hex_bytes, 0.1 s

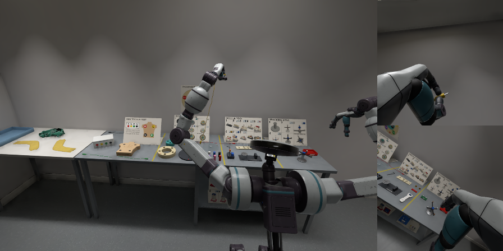R 1063 486 1143, 0 100 0, 6 0 100, 119, tips 21 -13 152, 30 130 154, 6 130 155. L 273 150 1428, 49 45 75, -4 86 -50, 0, tips 25 -44 133, 27 -69 136, 9 -56 79. Base. Camera 949, 0 38 93, 100 -1 0

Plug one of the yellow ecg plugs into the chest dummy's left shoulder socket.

800800800800800800000800800800800800800800800800800800800800800800FFF800800800800800800800800800800800800
